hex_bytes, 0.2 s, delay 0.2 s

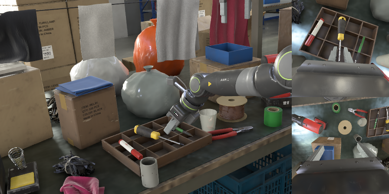R 327 147 1223, 0 100 0, -86 0 -52, 110. L 41 445 936, -48 79 39, 63 0 77, 22. Camera 1294, -3 33 94, 100 9 0

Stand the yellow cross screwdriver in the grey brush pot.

7FA7FF8038008008000008008038CD80F7FC7EACD9
